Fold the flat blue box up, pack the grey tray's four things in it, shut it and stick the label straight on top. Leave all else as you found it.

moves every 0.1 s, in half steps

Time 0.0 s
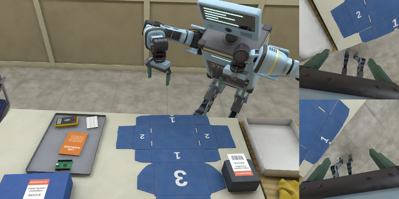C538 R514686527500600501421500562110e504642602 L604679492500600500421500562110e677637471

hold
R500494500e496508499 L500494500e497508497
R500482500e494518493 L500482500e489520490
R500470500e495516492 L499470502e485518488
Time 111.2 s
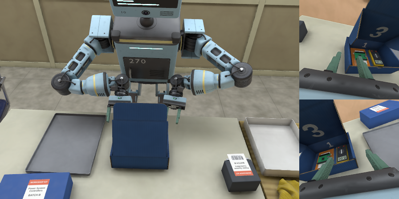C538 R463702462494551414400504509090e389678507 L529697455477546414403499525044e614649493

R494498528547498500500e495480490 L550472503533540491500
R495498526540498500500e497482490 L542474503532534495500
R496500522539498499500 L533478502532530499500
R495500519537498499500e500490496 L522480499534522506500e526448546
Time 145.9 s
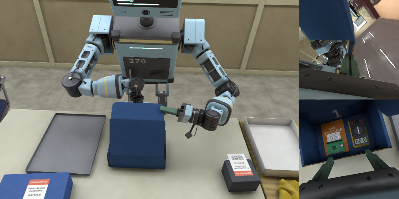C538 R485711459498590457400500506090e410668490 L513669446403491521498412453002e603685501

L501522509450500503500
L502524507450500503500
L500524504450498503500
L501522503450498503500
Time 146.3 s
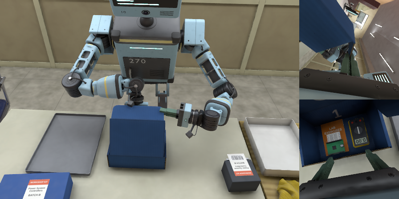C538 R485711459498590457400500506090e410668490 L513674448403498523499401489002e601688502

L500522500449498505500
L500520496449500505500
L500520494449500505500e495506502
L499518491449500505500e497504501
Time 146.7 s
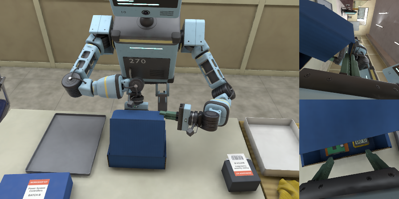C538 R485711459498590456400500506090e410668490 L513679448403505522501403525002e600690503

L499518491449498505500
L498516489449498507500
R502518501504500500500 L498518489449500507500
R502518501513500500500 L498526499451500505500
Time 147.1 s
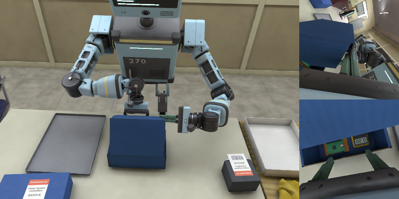C538 R485711459498590457400500506090e410668490 L513683446403511520503419559002e598691503

R501518503522500499500 L499534515455498507500
R501518503526498499500 L499540525459498506500
R501516503526498499500 L499540525464498506500
R502516501518500498500 L499526515476500506500
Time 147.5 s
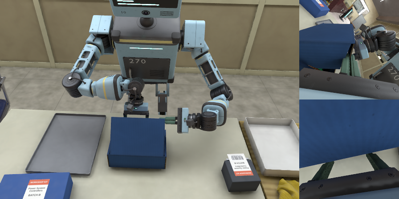C538 R485711459498596471400500506090e411667490 L513691450402516515503441581002e600696509

hold
L498500499
hold
L498502499498500506500
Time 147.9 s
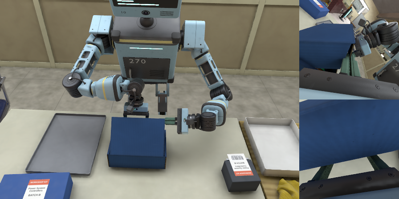C538 R485711459498596473400500506090e411667490 L514693451402516515504444583002e600697510

L496510499490500505500
R501516503 L494520498481498506500
L494526500476498506500e495512513
L492526497476500506500
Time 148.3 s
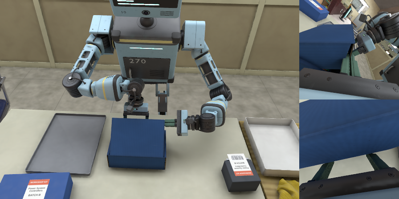C538 R485711459498596473400500506090e411667490 L513697451402517513504455589002e600698512

L493526495476500506500
L493528495478498507500
L494528498478498507500
R503516503 L494526498480498508500
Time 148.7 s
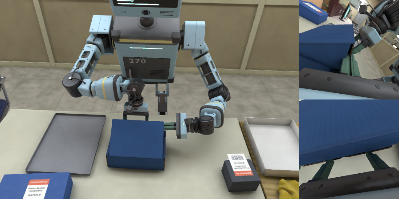C538 R485711459498596473400500508090e411667490 L513703452402519511505469595002e599700514

L494526500480498508500
L494526504482498508500
R504516501503496499500 L495524513
L495522519
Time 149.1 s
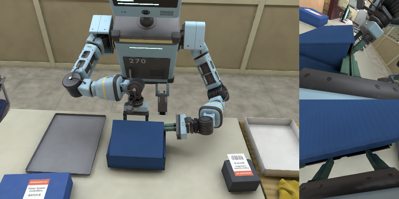C538 R485711460498596474400500506090e411667490 L513705453402518508504479598002e599702517

L494520517
L494520511
R503514492
hold
L493520506502502505500
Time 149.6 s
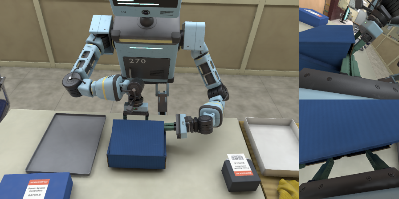C538 R485711460498597475400500505090e411667490 L513705454402518507504480598002e599703519

L494518504503500516500
L494518504502498529500
L496516505504496536500
L497516503503496537500
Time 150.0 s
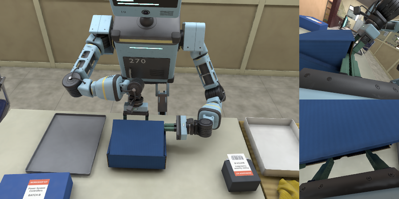C538 R485711460498597475400500505090e411667490 L513705454400503504504480598003e595707523

L497516503503496537500
L497516503503496537500
L497514501503496537500
L499514504502494548500e444530524
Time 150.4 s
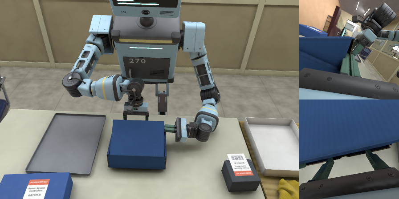C538 R485711460499597474400500505090e411667490 L513705453401488500503478598002e591711526

L498514506499492559500
L495516507500490568500
L493520506504494570500
R500502496502500501500 L502500494501502503500
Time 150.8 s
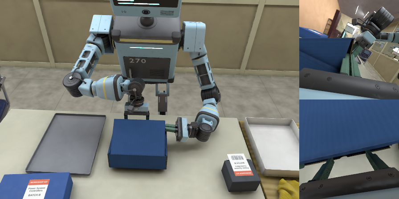C538 R486711459499596473400500505089e412668490 L514704453401484498502479598002e591711527

R500502496502500501500
R499504497
hold
L499500502
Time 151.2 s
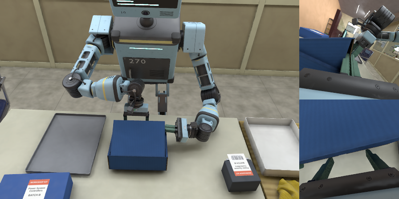C538 R485712459499596474400500505090e411668490 L514704452401486498501480598002e591711527

hold
R500500500
R501498498
hold
R501500496
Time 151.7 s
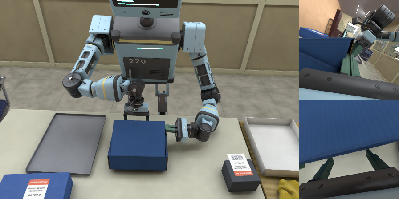C538 R485711458499596474400500505090e412667490 L514704452401486498501481598002e591711527

R500504496
R499508497
R498512499
R499512502500500500500 L499502502496502492500
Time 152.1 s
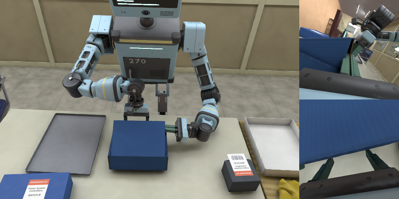C538 R486712458499596473400500505090e412668490 L514704452401486498500481598002e591711527

R500514506 L499502502498506478500e531478484
R499514508 L499506502497508463500
R500514511 L499506502496510458500
R499512508 L500508500496510458500
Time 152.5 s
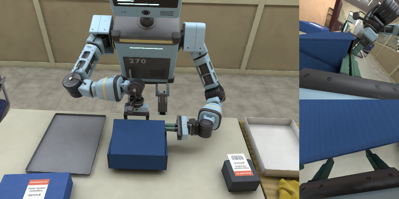C538 R486712459499596473400501506090e411668490 L514704453400500501502482598003e597706523

L500508500497508456500
L500506500497508456500
L500506500496508458500
L501508498497506469500
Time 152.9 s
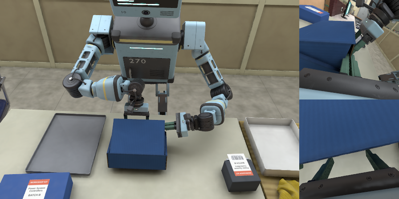C538 R486712460499596473400500506090e411668490 L514705453405529508503483599003e603699516

L501512496
L501514498
L500516500
L500516500
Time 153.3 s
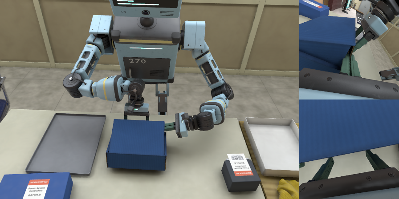C538 R485712460498596473400499505090e412668490 L514707453406533509504484599002e603698514

L501516498
L501514498
L500512500
hold
hold
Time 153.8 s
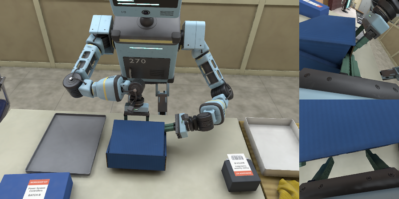C538 R485712460498596473400499505090e412668490 L514708453406533509504484599002e602698515

R500508496 L500510496507502494500
R501508492 L499508491511502493500
R500508489 L498506489514504492500
R500508489 L497504490514504492500
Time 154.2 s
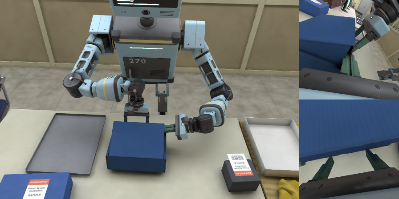C538 R485712458498596473400499505090e412668490 L514707451406533513505476597002e601697512

R499508491 L496502492511506493500
R500504494 L498500495514506492500
R502494505497502497500 L497494501522506493500
R505484517488504498500 L498488510531506492500
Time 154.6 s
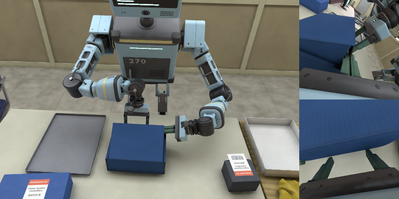C538 R486711458498596471400500506090e412668490 L514706450407532519506463593002e599696509

R506480519479502499500 L500482513534504493500e501480481
R503484514472502500500 L501480513534504493500
R500488511468500501500 L502480511534502495500
R499492508470500502500 L500480511536502496500
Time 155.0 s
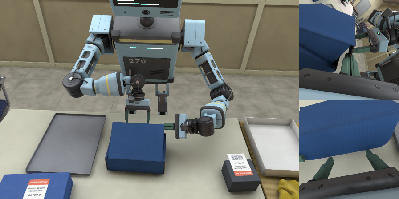C538 R486708462497587451400501507090e411668490 L514702453408529528505440579002e599693506

R500496504482500502500 L502474507536502496500
L500472504534502495500
L502472501534502495500
R500500500500500500500 L502470501536502496500
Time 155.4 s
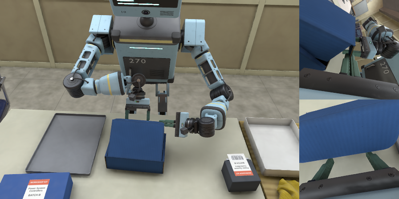C538 R486707462496585447400500507090e412668490 L514696453409522536505421560002e598691503

L500470500536502496500
L501470498533502497500
L500466496533502497500
L499466491535500498500
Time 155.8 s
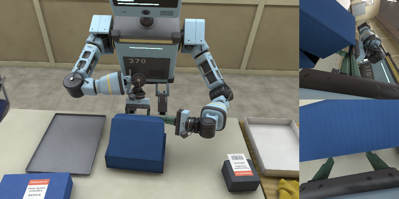C538 R486707462496585447400500507090e412668490 L514689453410513541503407538002e596689500

L500466489535500498500
L500466489535500498500
L499464485535500498500e495484483
Re499494497 L501462481535500498500
